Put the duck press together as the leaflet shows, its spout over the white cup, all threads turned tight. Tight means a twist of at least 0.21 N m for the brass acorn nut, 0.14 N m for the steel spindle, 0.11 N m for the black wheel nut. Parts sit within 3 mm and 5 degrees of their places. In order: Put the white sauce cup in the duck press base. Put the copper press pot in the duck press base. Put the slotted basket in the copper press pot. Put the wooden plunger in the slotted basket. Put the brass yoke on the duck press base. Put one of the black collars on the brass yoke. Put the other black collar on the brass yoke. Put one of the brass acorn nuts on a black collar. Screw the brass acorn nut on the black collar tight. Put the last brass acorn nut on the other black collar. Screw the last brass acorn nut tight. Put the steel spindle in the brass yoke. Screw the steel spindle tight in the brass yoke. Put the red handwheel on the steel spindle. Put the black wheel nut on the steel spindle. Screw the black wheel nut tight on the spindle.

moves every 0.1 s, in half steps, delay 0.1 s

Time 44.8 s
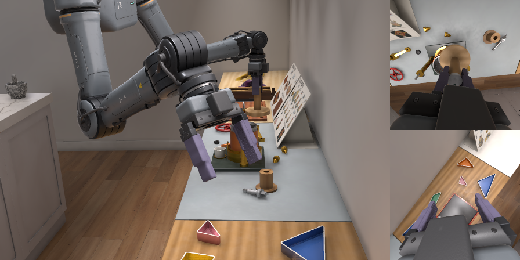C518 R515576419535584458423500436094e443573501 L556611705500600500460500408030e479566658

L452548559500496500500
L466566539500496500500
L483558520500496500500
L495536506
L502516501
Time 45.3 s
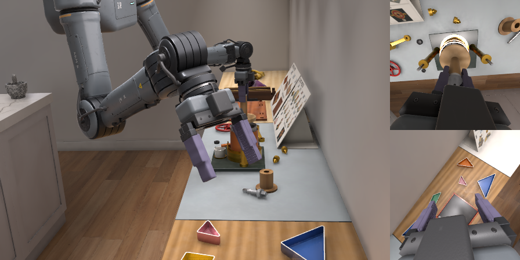C518 R515576419535584458423500436094e443573501 L546624717500600499463499407030e475567662

L500504500
hold
hold
L500514500
L499530502
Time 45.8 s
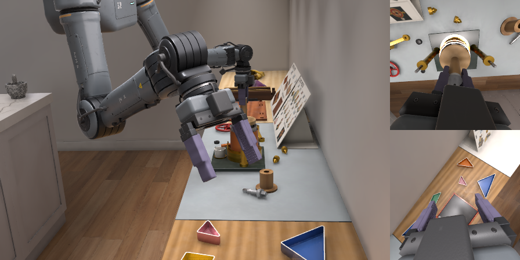C518 R515576419535584458423500436094e443573501 L546627717500600499463500407030e475567662

L497546500
L500556500502500501500
L500564500
L500568500500500500500
L500564500
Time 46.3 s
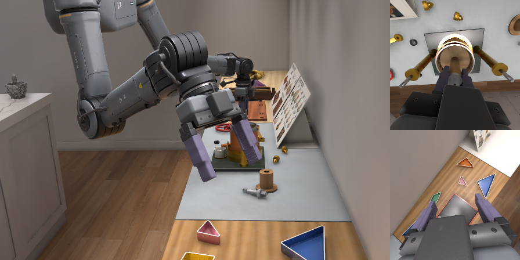C518 R515576419535584458423500436094e443573501 L546644717499600500463499407030e476565666

L500554500
L502538501
L500526500500500500518
L500514500
hold
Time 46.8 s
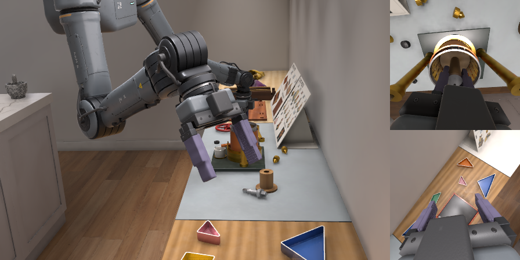C518 R515576419535584458423500436094e443573501 L546654717499600499463499407030e479563669

hold
hold
hold
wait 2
L500478500
L500456500
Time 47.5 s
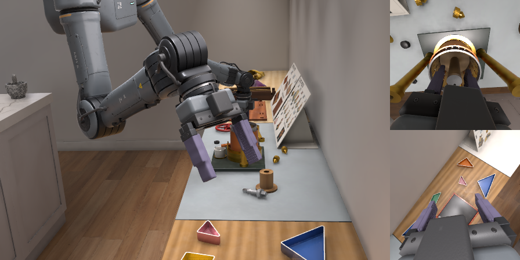C518 R515576419535584458423500436094e443573501 L546654717499600500463499407048e479563669

L493442499500506500500
L484438494500512500518
L458450485500522500500
L429470476500532500500
L410494473499534502500
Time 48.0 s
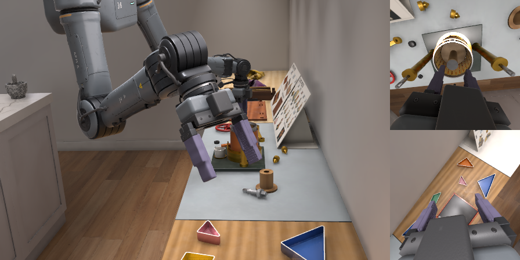C518 R515576419535584458423500436094e443573501 L542640716500600500454500411048e470568663

L408514472499534502500
L413530473500536500500
L416538472500536500500
L424540475499532502500e445508466
L436538479499528502500e452504472
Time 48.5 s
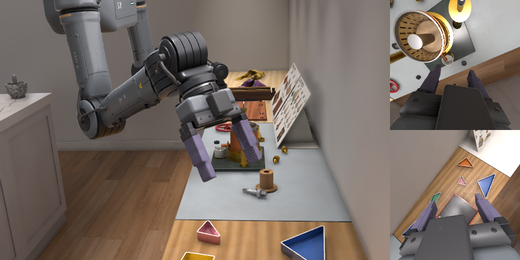C518 R515576419535584458423500436094e443573501 L518644708500600500428500431066e452574651

L455530485498520499500e464502487
L471518494500512500500e475500495
L487508497500506500500e489500498
hold
L500500500
